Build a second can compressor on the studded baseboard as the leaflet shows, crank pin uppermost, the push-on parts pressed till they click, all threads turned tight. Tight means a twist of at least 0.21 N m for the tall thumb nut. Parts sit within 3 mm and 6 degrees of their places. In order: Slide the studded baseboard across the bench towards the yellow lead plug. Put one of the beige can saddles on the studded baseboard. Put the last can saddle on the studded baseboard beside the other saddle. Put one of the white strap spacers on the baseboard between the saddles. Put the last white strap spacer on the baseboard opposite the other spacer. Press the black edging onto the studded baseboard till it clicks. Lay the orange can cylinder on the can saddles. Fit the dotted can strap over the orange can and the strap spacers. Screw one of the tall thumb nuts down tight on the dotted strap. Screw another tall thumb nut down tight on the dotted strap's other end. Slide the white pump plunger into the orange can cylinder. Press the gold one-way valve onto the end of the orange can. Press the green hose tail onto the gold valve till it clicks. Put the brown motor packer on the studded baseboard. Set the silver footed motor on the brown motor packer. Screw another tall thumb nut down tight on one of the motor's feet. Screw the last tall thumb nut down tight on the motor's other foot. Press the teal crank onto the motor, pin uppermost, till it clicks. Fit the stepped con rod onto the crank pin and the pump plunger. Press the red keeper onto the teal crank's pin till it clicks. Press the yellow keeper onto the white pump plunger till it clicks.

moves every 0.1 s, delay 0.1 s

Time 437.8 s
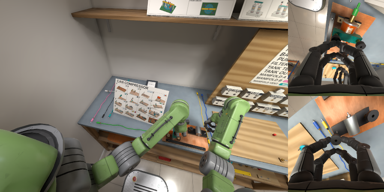C548 R610667324501600500425500566021t518482646i518519646m482504646r482494646e570630264 L552656313526597501499499600000t518504645i518495646m482495646r482505646e477625271

hold
R500500500
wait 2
R500501500
R500503499
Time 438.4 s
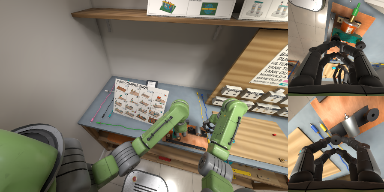C548 R609669324500600500428499570021t518482646i518519646m482504646r482494646e569632263 L552656313526597501499499600000t518504645i518495646m482495646r482505646e477625271

R500504499
R500505499e498501499
R500505500e499500499
R500505500e499502499
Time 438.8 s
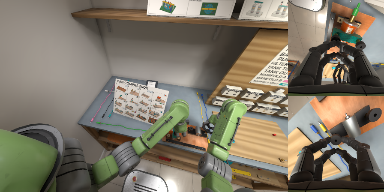C548 R609671323500600500428499569021t518482646i518519646m482504646r482494646e569633263 L552657313526597501499499600000t518504645i518495646m482495646r482505646e477625271

R500504500e499503498
R500504500e499502498
R499505500
R499505500
